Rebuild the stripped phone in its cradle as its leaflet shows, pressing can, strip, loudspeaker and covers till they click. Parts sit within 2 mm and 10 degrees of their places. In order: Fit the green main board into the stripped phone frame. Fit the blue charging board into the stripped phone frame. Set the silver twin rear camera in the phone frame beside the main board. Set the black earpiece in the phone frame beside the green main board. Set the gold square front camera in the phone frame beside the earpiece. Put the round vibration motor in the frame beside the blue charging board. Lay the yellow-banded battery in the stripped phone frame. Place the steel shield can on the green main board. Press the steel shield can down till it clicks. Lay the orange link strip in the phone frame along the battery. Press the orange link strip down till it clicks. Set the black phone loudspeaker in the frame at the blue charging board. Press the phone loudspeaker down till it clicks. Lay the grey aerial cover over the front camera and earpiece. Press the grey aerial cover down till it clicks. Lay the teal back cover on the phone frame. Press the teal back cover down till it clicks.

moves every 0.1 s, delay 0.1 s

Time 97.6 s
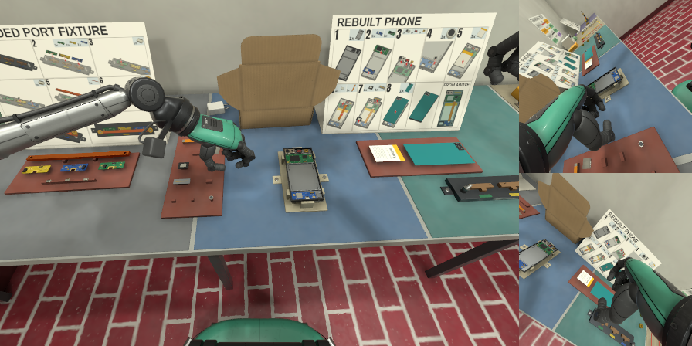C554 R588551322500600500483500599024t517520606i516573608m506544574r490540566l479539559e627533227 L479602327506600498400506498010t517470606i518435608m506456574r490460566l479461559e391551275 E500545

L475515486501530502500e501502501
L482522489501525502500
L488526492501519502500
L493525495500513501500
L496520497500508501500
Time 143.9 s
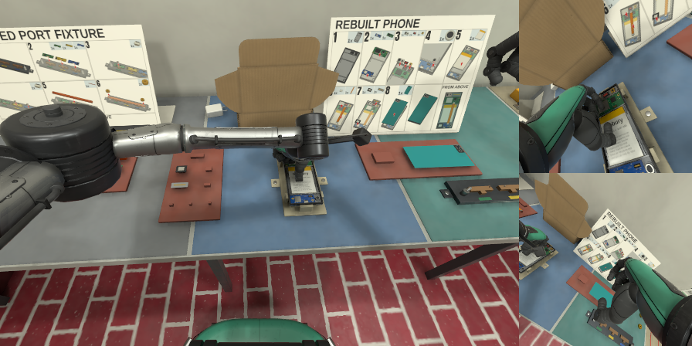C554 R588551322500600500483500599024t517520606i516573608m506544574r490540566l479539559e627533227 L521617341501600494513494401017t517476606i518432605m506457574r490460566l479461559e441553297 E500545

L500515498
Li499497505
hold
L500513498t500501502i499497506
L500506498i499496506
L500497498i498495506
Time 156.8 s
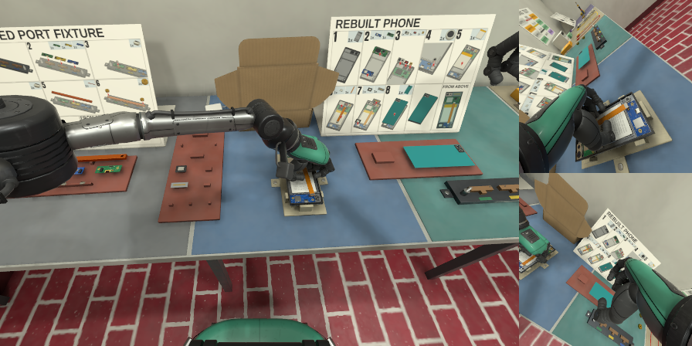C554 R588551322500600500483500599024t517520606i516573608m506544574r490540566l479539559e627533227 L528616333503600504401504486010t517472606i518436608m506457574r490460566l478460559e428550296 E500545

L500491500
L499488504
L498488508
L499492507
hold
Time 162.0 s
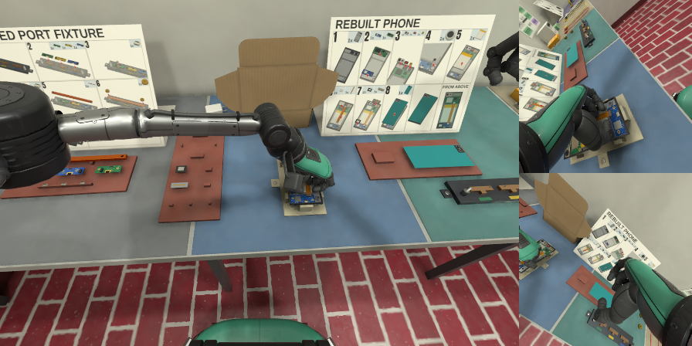C554 R588551322500600500483500599024t517520606i516573608m506544574r490540566l479539559e627533227 L526616324493600499401493486009t517470606i518436607m506457574r490460566l478461559e428546297 E500545

L501493500
L500493500
L500494500
L500495501
L500497503
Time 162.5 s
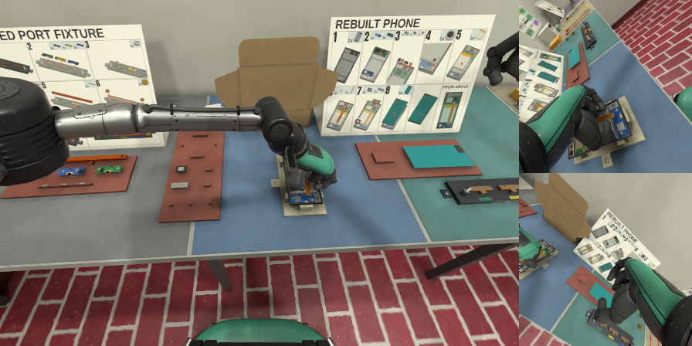C554 R588551322500600500483500599024t517520606i516573608m506544574r490540566l479539559e627533227 L527613324493600499401493486010t517470606i518435608m506457574r490460566l478461559e428545297 E500545

L500498505
L500499505
L500499505
L500499505
L500499506
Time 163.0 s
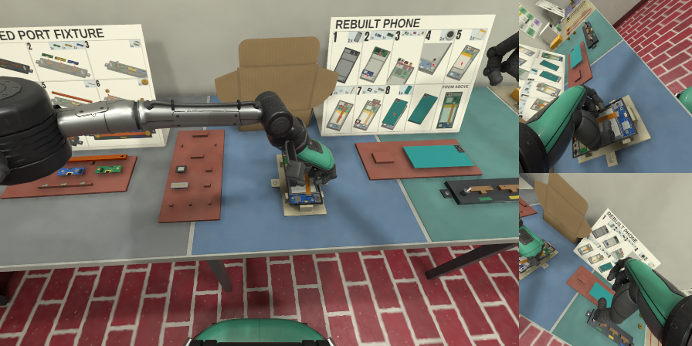C554 R588551322500600500483500599024t517520606i516573608m506544574r490540566l479539559e627533227 L527612326493600499401493486010t517470606i518435608m506457574r490460566l478461559e429545298 E500545

L500499506
L500499505
L500499505
L500498505
L500498505
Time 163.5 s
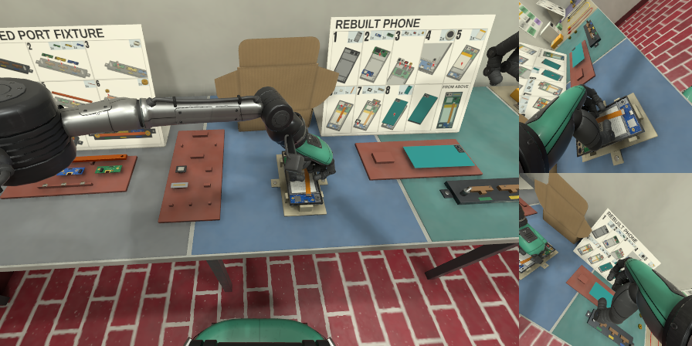C554 R588551322500600500483500599024t517520606i516573608m506544574r490540566l479539559e627533227 L527612329493600499401493486010t517470606i518435608m506457574r490460566l478461559e430545298 E500545

L500499506
L500499506
L500499505
L500499506
L500499506
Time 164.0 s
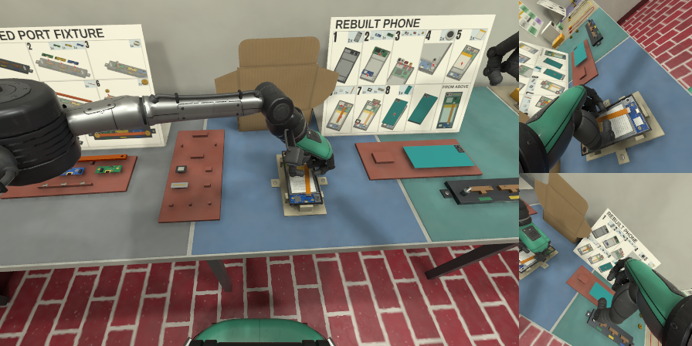C554 R588551322500600500483500599024t517520606i516573608m506544574r490540566l479539559e627533227 L527611333493600499401493486010t517470606i518435608m506457574r490460566l478461559e431546298 E500545

L500499505
L500499505
L500499504
hold
hold
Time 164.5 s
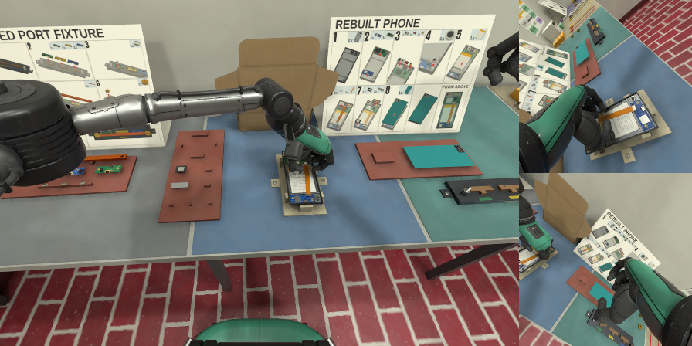C554 R588551322500600500483500599024t517520606i516573608m506544574r490540566l479539559e627533227 L527611335493600499401493486010t517470606i518435608m506457574r490460566l478461559e432546298 E500545

L500492500e498493501
L500485500e497490501
L500485500e497493500
L500489499e498494500
L499494500500500500500
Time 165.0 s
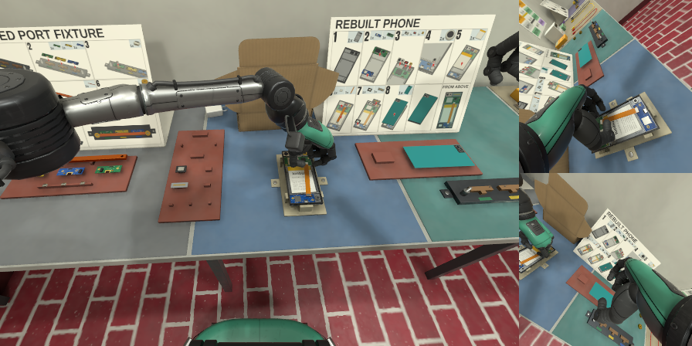C554 R588551322500600500483500599024t517520606i516573608m506544574r490540566l479539559e627533227 L527606335493600499401493486010t517470606i518435608m506457574r490460566l478461559e432543298 E500545

hold
hold
hold
Lt504498501i500497501m500500502
Lt524486502i498480508m500500514r500501504l501500501
Lt542469496i501449506m498472545r498491534l500500516
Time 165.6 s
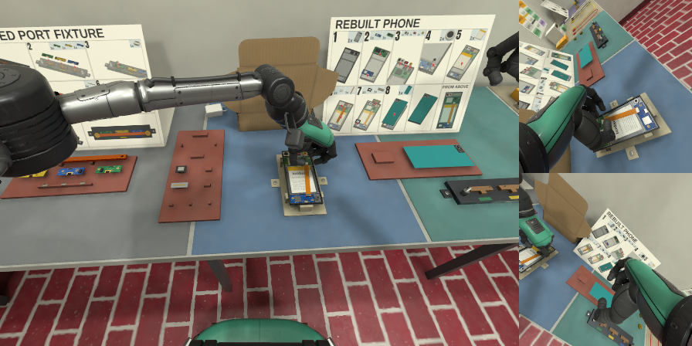C554 R588551322500600500483500599024t517520606i516573608m506544574r490540566l479539559e627533227 L527605335493600499401493486009t520469607i518434609m506457575r490460566l478461559e431542298 E500545

Lt543453482i506433492m498419545r494450554l492477541
Lt523445470i507448484m499398516r493405533l482436537
Lt500453470i508474486m501421487r494404498l478419509
Lt490471480i505491492m501466482r498441477l486444490
Lt494490491i502500500m500493494l496479488
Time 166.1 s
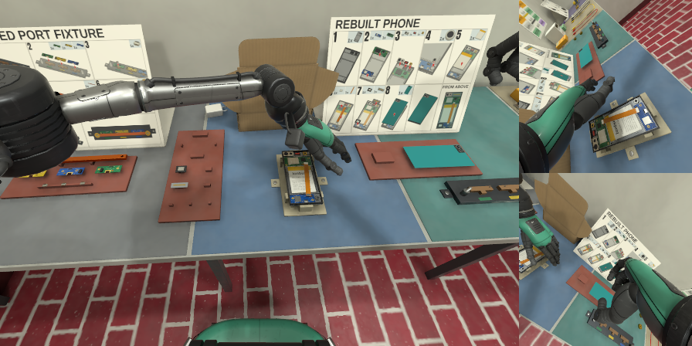C554 R588551322500600500483500599024t517520606i516573608m506544574r490540566l479539559e627533227 L527605335493600499401493486030t565403577i524362602m504356611r483365608l459392598e431542298 E500545

Lt497506505i495521517m499520511r500502501l500499499
Lt494522513i491553528m499568515r502549521l502517510
Lt483535514i492579521m501596483r505592502l512559507
Lt471543504i496566508m502578458r507592464l518573481
Lt470537497m502537456r506554451l515556458
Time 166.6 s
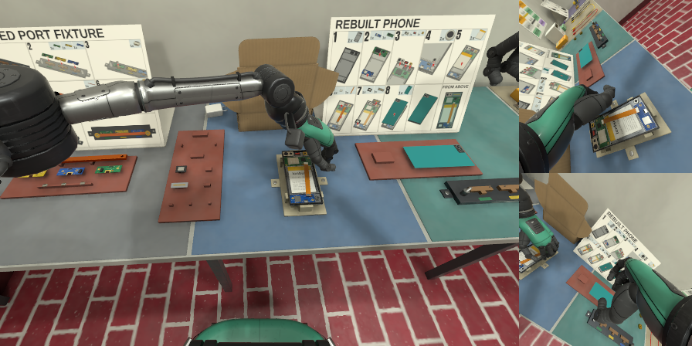C554 R588551322500600500483500599024t517520606i516573608m506544574r490540566l479539559e627533227 L527605335493600499401493486000t543430588i516435628m505449600r487446604l468440599e431542298 E500545

Lt480524494i501513498l510521465
Lt489511496i500504499r500502490
Lt497503498m500501498r500500494l501500495
L500501503500500499500t497503498i501505499m500500496r500499495l500500496
L498504510501500496500
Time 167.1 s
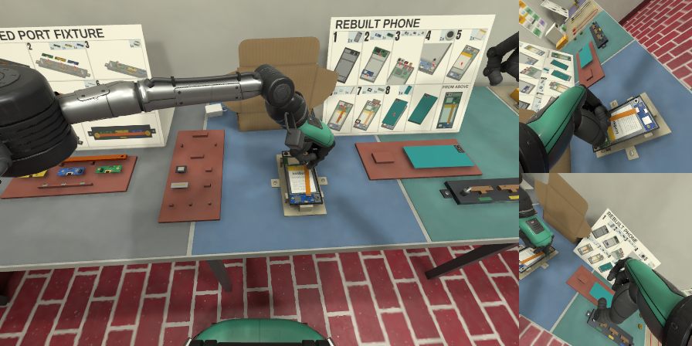C554 R588551322500600500483500599024t517520606i516573608m506544574r490540566l479539559e627533227 L527605336493600499401493486000t522454582i517449625m506457577r490460568l478461561e431543298 E500545

L497507512501500495500
L498508509501500495500
L499507505
hold
hold
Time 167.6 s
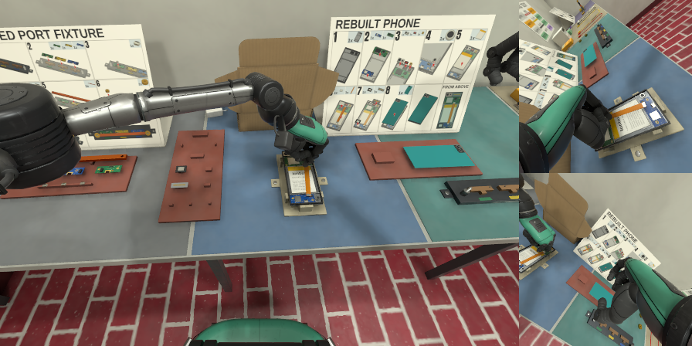C554 R588551322500600500483500599024t517520606i516573608m506544574r490540566l479539559e627533227 L526609340500600500401500486000t521456580i518452625m506456574r490460566l478461560e430547297 E500545

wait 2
L500500500
L500502500499500499500
L500504500
L500504500
L500503500
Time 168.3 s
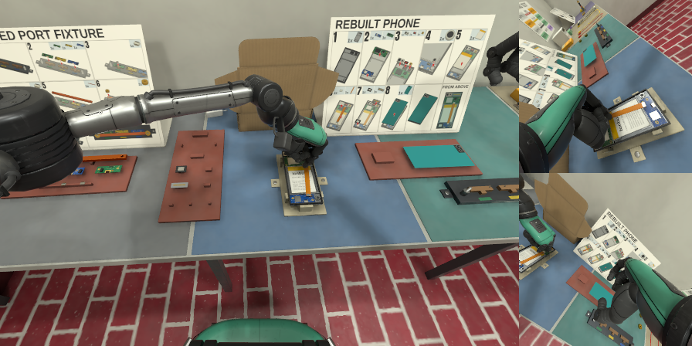C554 R588551322500600500483500599024t517520606i516573608m506544574r490540566l479539559e627533227 L526610340501600500401501486000t521456580i518452625m506456574r490460566l478461560e430548297 E500545

L500503500
L500503500
L500503499
L500503499
L500504500
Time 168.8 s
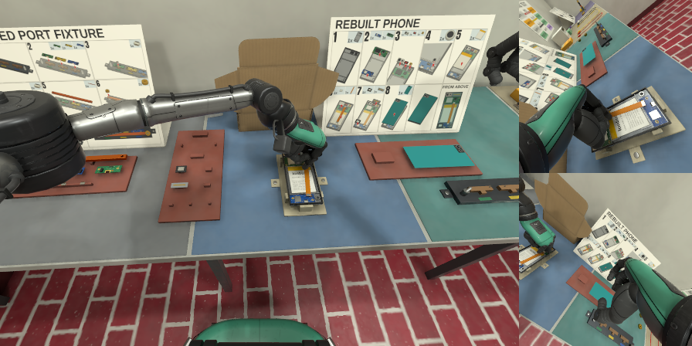C554 R588551322500600500483500599024t517520606i516573608m506544574r490540566l479539559e627533227 L526611340501600499401501486000t521456580i518452625m506456574r490460566l478461560e431549297 E500545

L500500500i500501500
hold
Li499500500
hold
Li499498500
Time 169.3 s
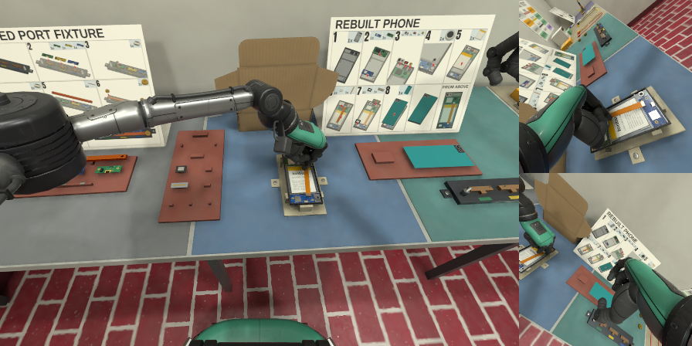C554 R588551322500600500483500599024t517520606i516573608m506544574r490540566l479539559e627533227 L526612340501600499401501486000t521456580i518453624m506456574r490460566l478461560e431549297 E500545

hold
hold
Li500498501
Li500498501
hold
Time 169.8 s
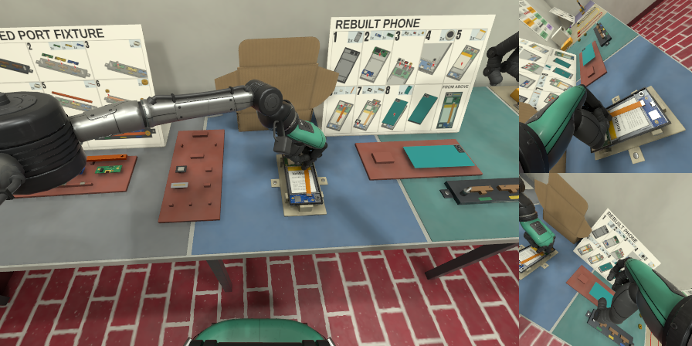C554 R588551322500600500483500599024t517520606i516573608m506544574r490540566l479539559e627533227 L526612340501600499401501486000t521456580i518454624m506456574r490460566l478461560e431549297 E500545

hold
L499501500
L498501500i499499500
L497500499
hold
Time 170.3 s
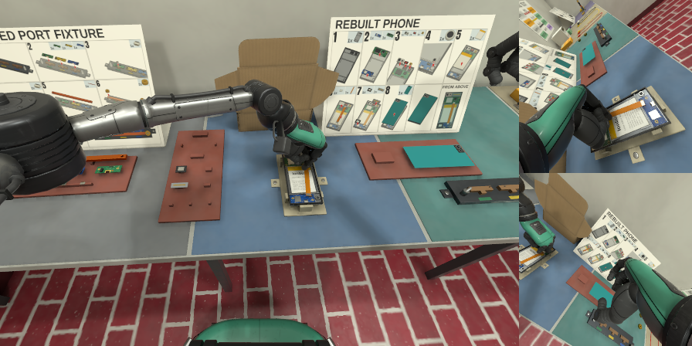C554 R588551322500600500483500599024t517520606i516573608m506544574r490540566l479539559e627533227 L526612340501600500401501486000t521456580i517453624m506456574r490460566l478461560e431549297 E500545

L498501500i499498501
L498501500i499497501
Li499498501
Li500499500
L499499501i500501500
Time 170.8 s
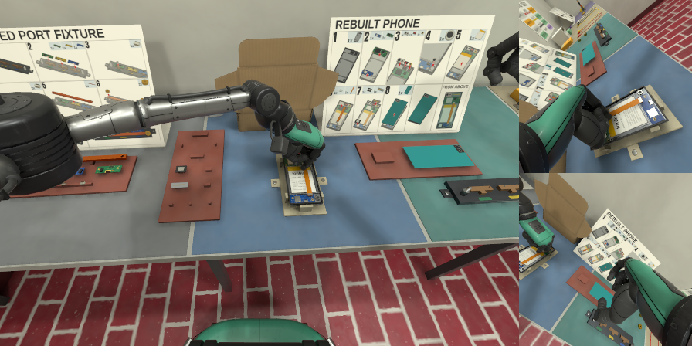C554 R588551322500600500483500599024t517520606i516573608m506544574r490540566l479539559e627533227 L525612340501600500401501486000t521456580i517451625m506456574r490460566l478461560e430549297 E500545

L500496501
L500493500
L500493499
L500494500
L501494500
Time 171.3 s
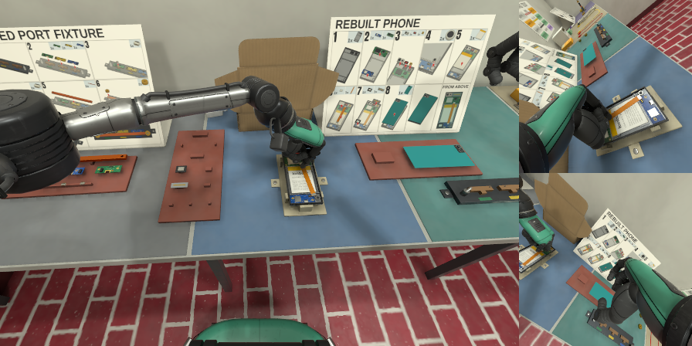C554 R588551322500600500483500599024t517520606i516573608m506544574r490540566l479539559e627533227 L525609340501600500401500486000t521456580i517452625m506456574r490460566l478461560e429548297 E500545

L501495498
L501496496
L501497495
L501496495
L501496495
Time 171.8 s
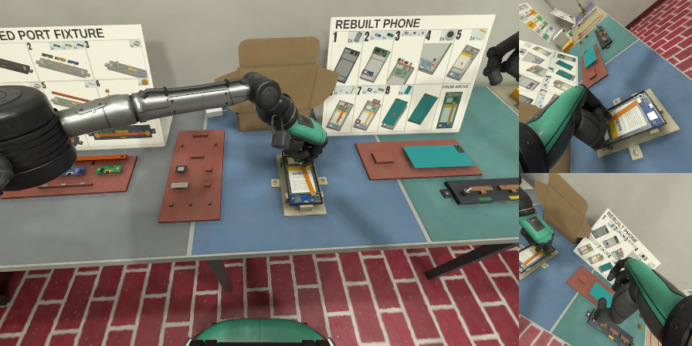C554 R588551322500600500483500599024t517520606i516573608m506544574r490540566l479539559e627533227 L525607339501600500401501486000t521456580i517452625m506456574r490460566l478461560e429547297 E500545

L501497495
L502497496
L502496496
L502496495
L501497495501500501500
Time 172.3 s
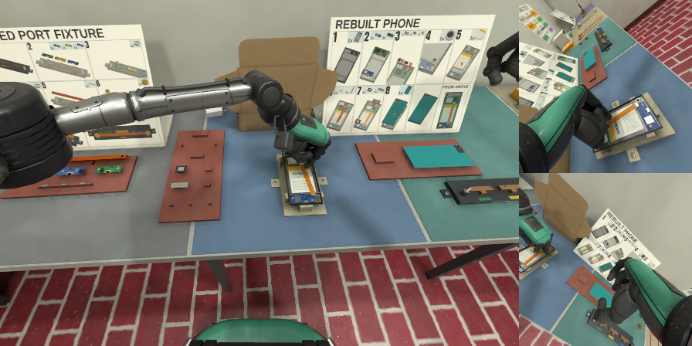C554 R588551322500600500483500599024t517520606i516573608m506544574r490540566l479539559e627533227 L526605336501600500401501486000t521456580i517452625m506456574r490460566l478461560e428546297 E500545

hold
L500500499500500500500
L500500500
hold
hold
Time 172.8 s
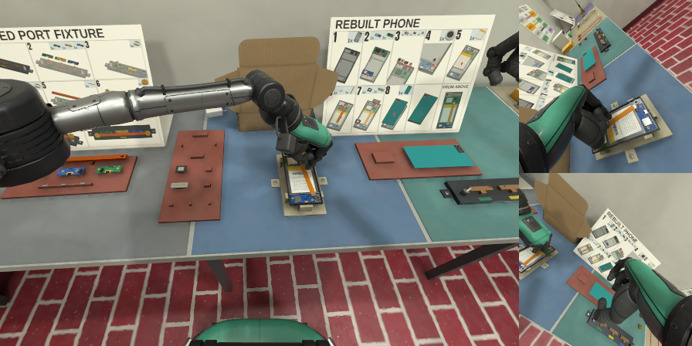C554 R588551322500600500483500599024t517520606i516573608m506544574r490540566l479539559e627533227 L526605335500600500401500486000t521456580i517452625m506456574r490460566l478461560e428545297 E500545

hold
L500499500
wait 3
Lt500499505i499495502
Lt499505525i498477504
Lt496527541i497458502
Lt495551536i499455499l501500500
Lt496548519i500462495
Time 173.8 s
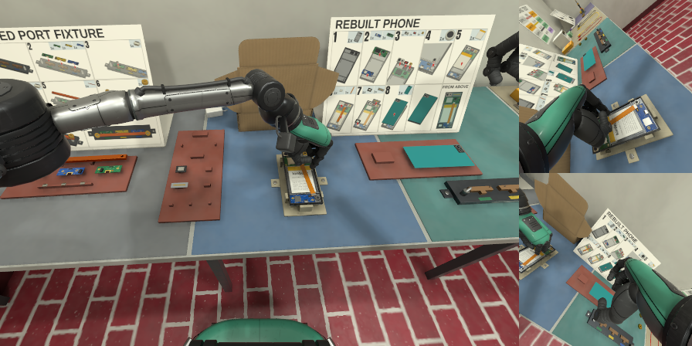C554 R588551322500600500483500599024t517520606i516573608m506544574r490540566l479539559e627533227 L526605335500600500401500486013t518468614i515425629m506456574r490460566l478461560e428545297 E500545

Lt498532503
Lt499513498
Lt500506499i500493498
hold
hold
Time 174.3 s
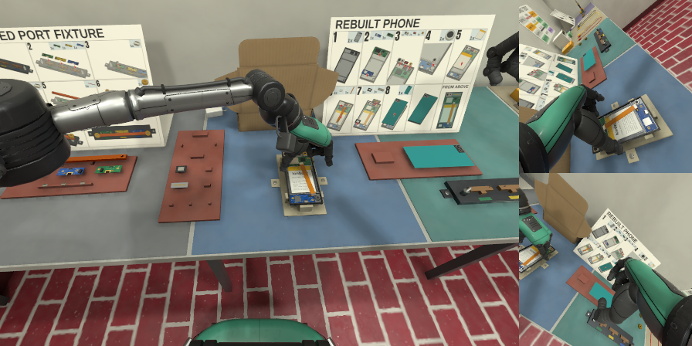C554 R588551322500600500483500599024t517520606i516573608m506544574r490540566l479539559e627533227 L526605335500600500401500486069t515511623i515399625m506456574r490460566l478461560e428545297 E500545

hold
L500499497t500498501i500502501
L500499495500500501500t500493501i500507501
L499499493t500489501i500511501
L499499491500500501500t500486501i500512500e498494501
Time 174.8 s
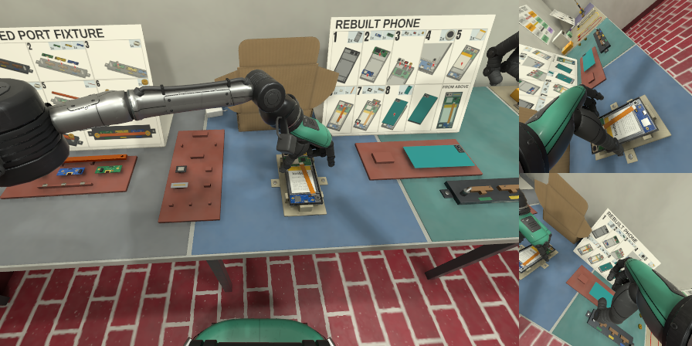C554 R588551322500600500483500599024t517520606i516573608m506544574r490540566l479539559e627533227 L526605334500600500401500486069t515511623i515398625m506456574r490460566l478461560e427545297 E500545

L499499491499500502500i500513492
L499499491i500513485
L499499490500500501500t500499498i501512484
L499500491500500502500t500495494i501509490
L499501491t500490486i500503496
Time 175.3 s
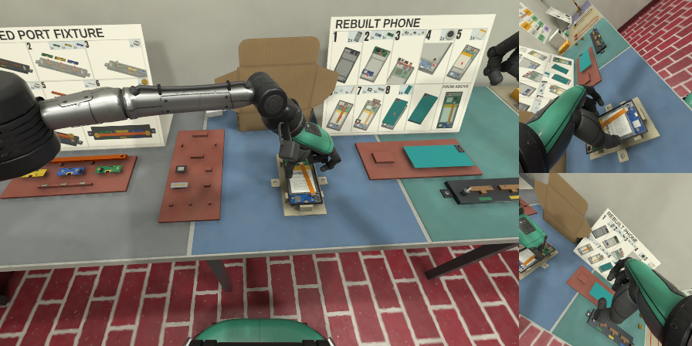C554 R588551322500600500483500599024t517520606i516573608m506544574r490540566l479539559e627533227 L526604329497600500401497486043t516496625i516421612m506456574r490460566l478461560e426543297 E500545

L499503491500500502500t500489483i500502499
L499504492t500491487
L500506493499500501500t499500501i500503499r500500499l501499499
L499508494499500501500t499502504i500503499m501500497r500500497l501499498
L499509496t500498498i500501500m501500500r500501500l501500500
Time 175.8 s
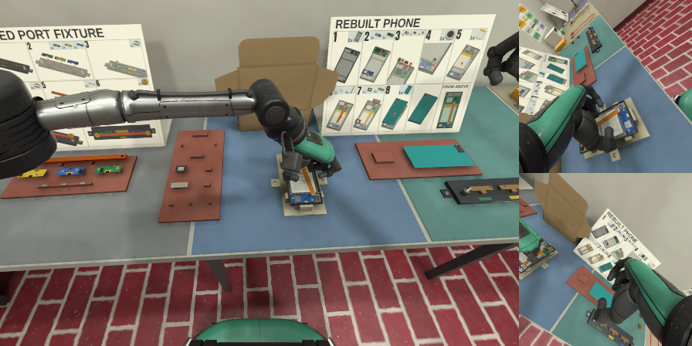C554 R588551322500600500483500599024t517520606i516573608m506544574r490540566l479539559e627533227 L525606325494600499401494485028t516483608i516425608m506456574r490460566l479461560e426542297 E500545

L499509498t500499497m501500500r500501500
L500509499t500499497i500501500m500500499r500500499l500500499
L500508499t500500499m500500497r500500497l500500498
L500506499l500500497
L499504500t501501498i500498500m500500502r500500502l500500502
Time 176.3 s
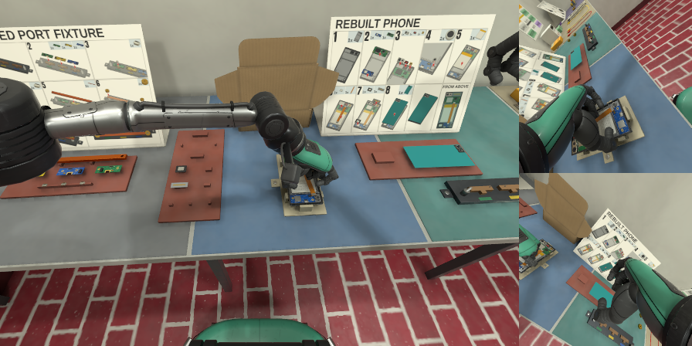C554 R588551322500600500483500599024t517520606i516573608m506544574r490540566l479539559e627533227 L525611323494600499401494486026t515483608i517428607m507456571r490460563l479461557e426545297 E500545

L499503500t501498498i500498500
Lr500500502l500500502
Lt500498500r500500501l500500501
L500500500
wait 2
L500501500500500501500
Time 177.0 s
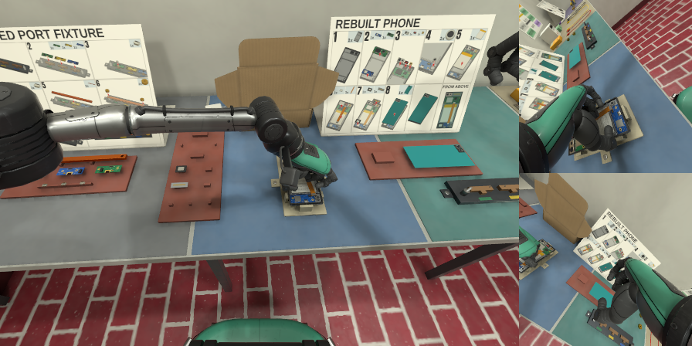C554 R588551322500600500483500599024t517520606i516573608m506544574r490540566l479539559e627533227 L525613323494600499401494485025t516481607i517426607m507456574r490460566l478461560e426546297 E500545

L500503500
L500504501
L500504500
L500503499
L500503499
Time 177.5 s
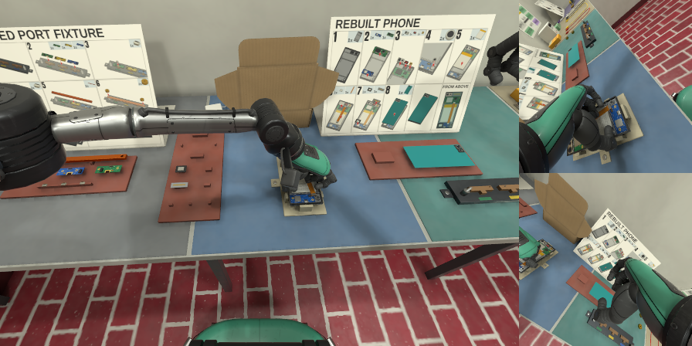C554 R588551322500600500483500599024t517520606i516573608m506544574r490540566l479539559e627533227 L525615324493600499401493485025t516481607i517426607m507456574r490460566l478461560e426546297 E500545

L500504500
L500504500
hold
hold
hold
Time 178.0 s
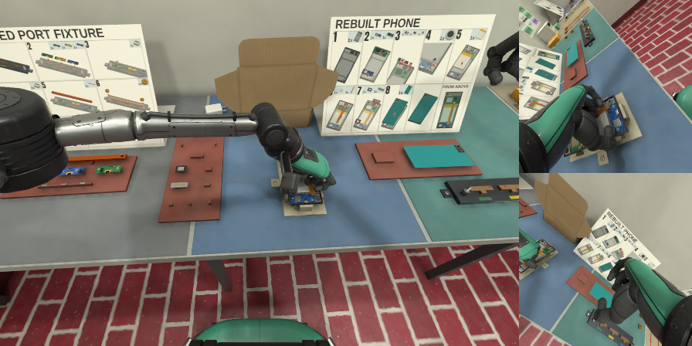C554 R588551322500600500483500599024t517520606i516573608m506544574r490540566l479539559e627533227 L525616324493600499401493485025t516481607i517426607m507456574r490460566l478461560e427547297 E500545

Li499499501
hold
L499500500e500496501
L497500500
L496500499
L496500499
L496500500
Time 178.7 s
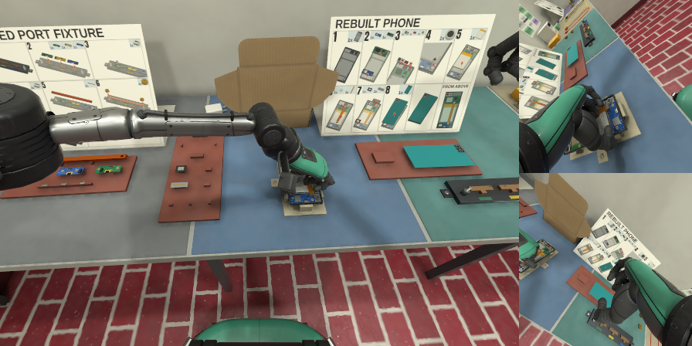C554 R588551322500600500483500599024t517520606i516573608m506544574r490540566l479539559e627533227 L524616323493600499401493486025t516481607i516425608m507456574r490460566l478461560e426546297 E500545

L497500500
hold
hold
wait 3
L502500500i500501500
L503499500
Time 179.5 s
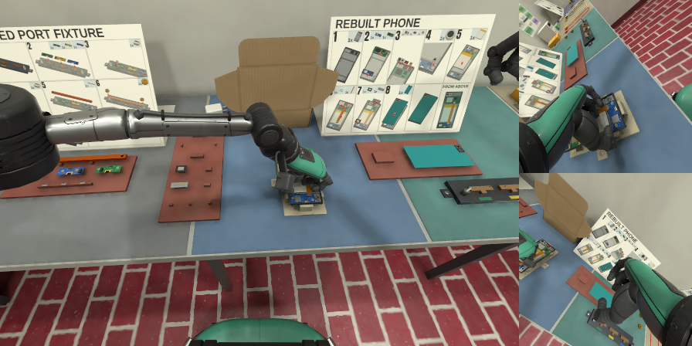C554 R588551322500600500483500599024t517520606i516573608m506544574r490540566l479539559e627533227 L523616323493600499401493485025t516481607i516425608m507456574r490460566l478461560e425546297 E500545

L502496500
L501494501
L500494500
L500494500
L500494500
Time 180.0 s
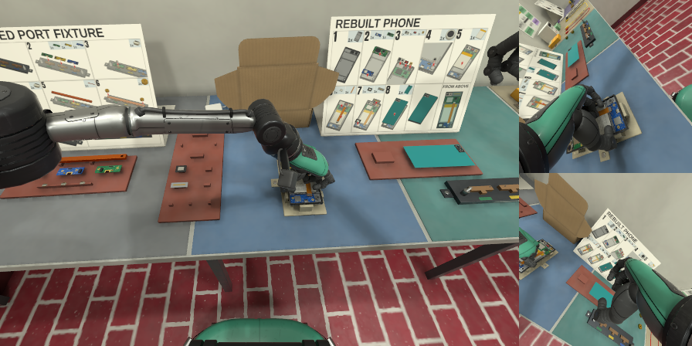C554 R588551322500600500483500599024t517520606i516573608m506544574r490540566l479539559e627533227 L524614323493600499401493485025t516481607i516426608m507456574r490460566l478461560e425545297 E500545

L501496502
L501498504
L501499505
L501499505
L501499505
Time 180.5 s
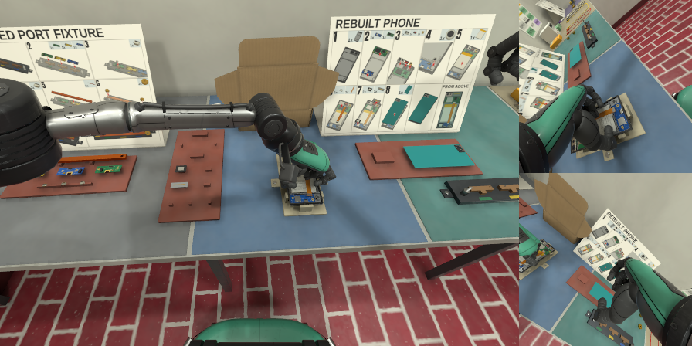C554 R588551322500600500483500599024t517520606i516573608m506544574r490540566l479539559e627533227 L524612325493600499401493486025t516481607i516426608m507456574r490460566l478461560e426545297 E500545

L501499506
L502499506
L502499505
L501499505
L501499505501501500500
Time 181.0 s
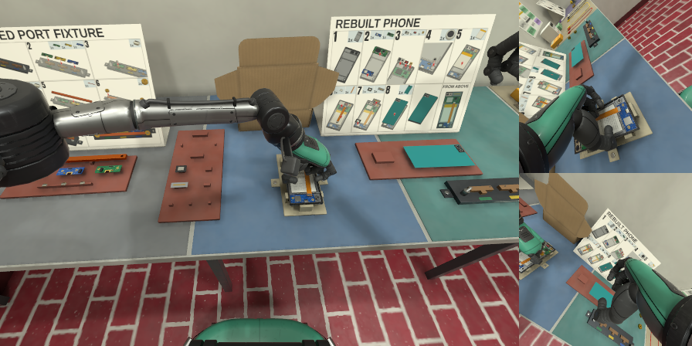C554 R588551322500600500483500599024t517520606i516573608m506544574r490540566l479539559e627533227 L525612328493600499401493485025t516481607i516426608m507456574r490460566l478461560e428545297 E500545

L501499506
L501499506
L501499505
L501499505
L501499505
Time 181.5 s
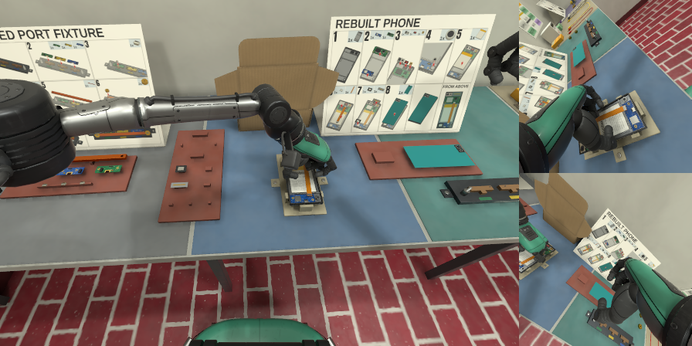C554 R588551322500600500483500599024t517520606i516573608m506544574r490540566l479539559e627533227 L526611331493600499401493486025t516481607i516426608m507456574r490460566l478461560e430546298 E500545

L502499505
L502499506
L501499506
L501499505
L501499504
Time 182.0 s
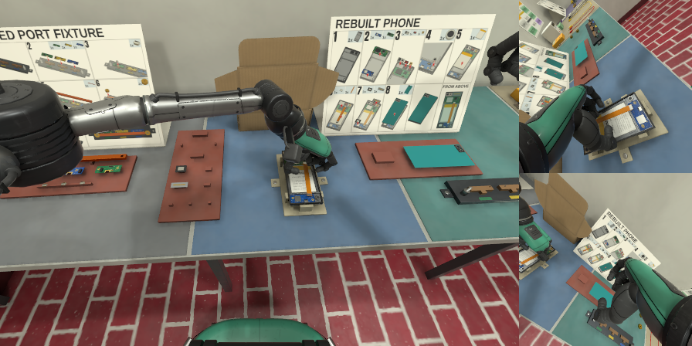C554 R588551322500600500483500599024t517520606i516573608m506544574r490540566l479539559e627533227 L526611334493600499401493486025t516481607i516426608m507456574r490460566l478461560e432546298 E500545

hold
hold
hold
L498496505
L495493510
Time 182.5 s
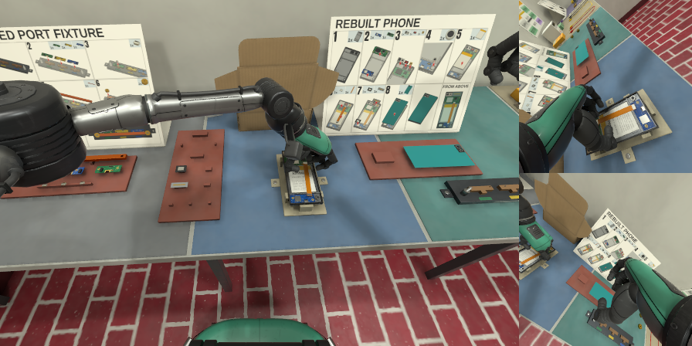C554 R588551322500600500483500599024t517520606i516573608m506544574r490540566l479539559e627533227 L527611335493600499401493486025t516481607i516426608m507456574r490460566l478461560e432546298 E500545

L494497512e500497500
L493503512e501500500
L495507509e501503499
L498509503
L500506500
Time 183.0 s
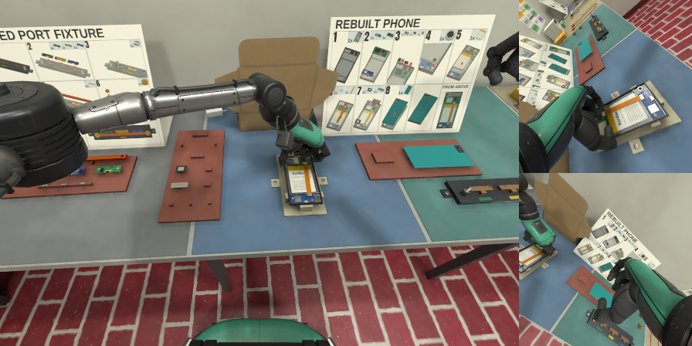C554 R588551322500600500483500599024t517520606i516573608m506544574r490540566l479539559e627533227 L524612341493600499401493486025t516481607i516426608m507456574r490460566l478461560e433546298 E500545

hold
hold
hold
L499501499500499499500
L498503498
L499504499
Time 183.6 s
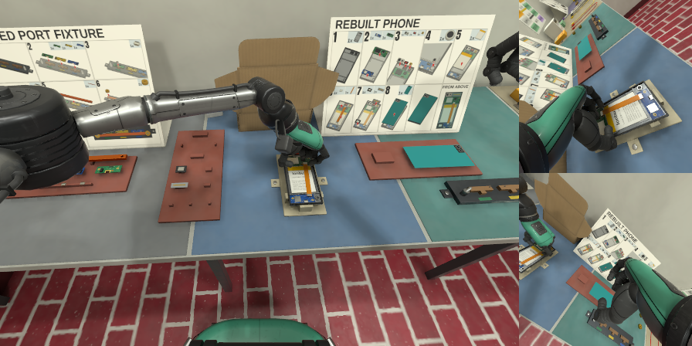C554 R588551322500600500483500599024t517520606i516573608m506544574r490540566l479539559e627533227 L524613341493600499401493485025t516481607i516426608m507456574r490460566l478461560e432547298 E500545

L500504499
L500503499
L500503499
L500503500
L500504500
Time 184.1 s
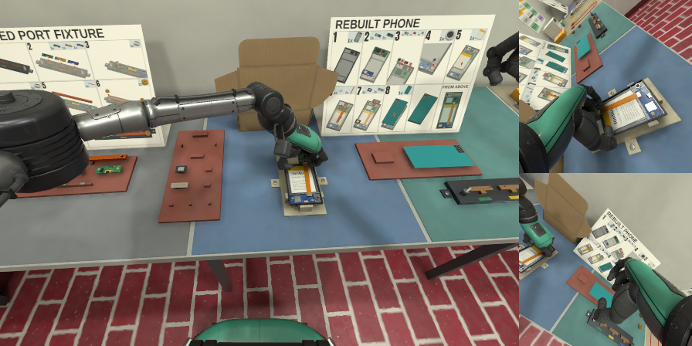C554 R588551322500600500483500599024t517520606i516573608m506544574r490540566l479539559e627533227 L523615340494600499401494485025t516481607i516426608m507456574r490460566l478461560e432548297 E500545

hold
Li500499500
L500500500
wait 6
L499499500
hold
Li500499501
hold
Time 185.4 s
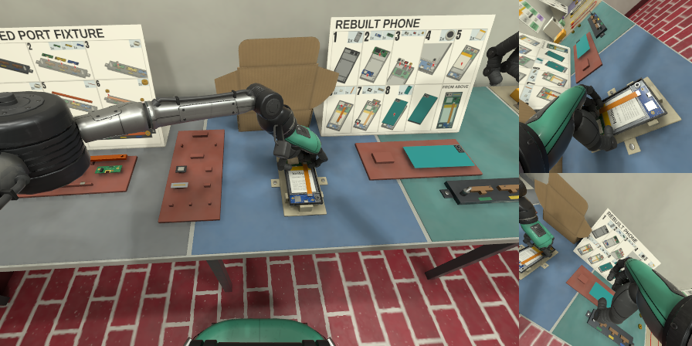C554 R588551322500600500483500599024t517520606i516573608m506544574r490540566l479539559e627533227 L523616341494600499401494485025t516481607i516425608m507456574r490460566l478461560e432549297 E500545

Li500501500
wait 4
Li500499500
L501499500
L502496500
L501493500
L500492499
L501492498
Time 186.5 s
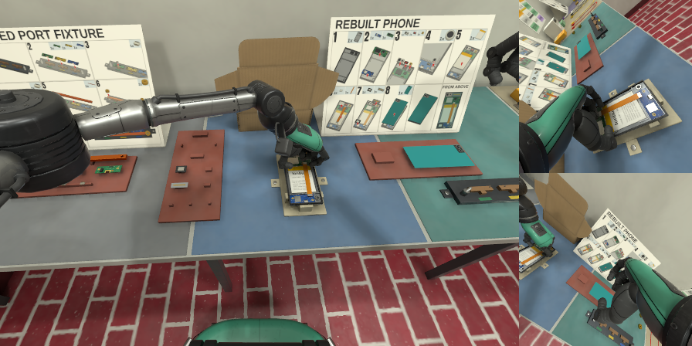C554 R588551322500600500483500599024t517520606i516573608m506544574r490540566l479539559e627533227 L524614341494600499401493485025t516481607i516425608m507456574r490460566l478461560e432548297 E500545

L507491490
L511491483500501501500
L508494487
hold
hold
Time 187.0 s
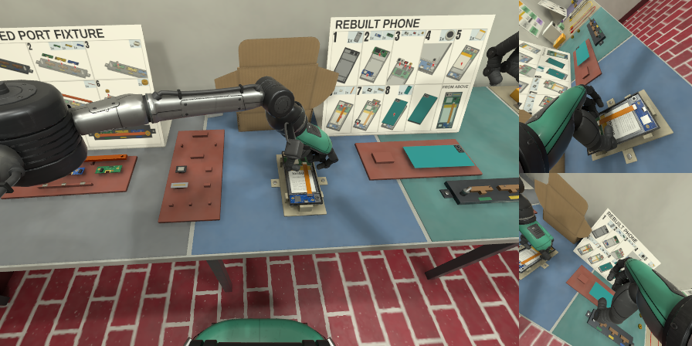C554 R588551322500600500483500599024t517520606i516573608m506544574r490540566l479539559e627533227 L527610335493600499401493486025t516481607i516425608m507456574r490460566l478461560e432546298 E500545

hold
hold
L494500497
L487501494
L484504492
